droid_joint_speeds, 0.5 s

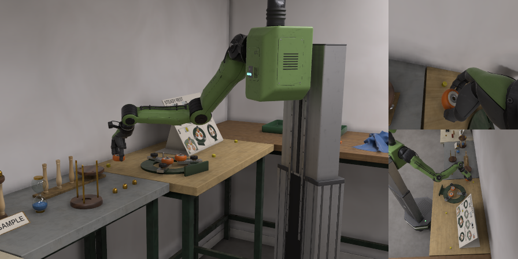R joints 16 37 74 -83 76, 476 -541 59, 0 0 -100, 12 -99 0, 48, tips 15 15 124, 24 78 126, 6 78 125, -10 40 64. Torso joints 853. Base. Camera 866 1364 537, -35 -92 -18, -93 36 1

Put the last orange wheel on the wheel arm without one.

[0.13, 0.01, 0.53, -0.26, -0.41, 0.66, 0.002, 0.003, 0.000, 0.000, -0.004, 0.000, 0.000, -0.004, 0.000, 0.000, 0.000, -0.009, 0.000, 0.000, 0.000, 0.000]
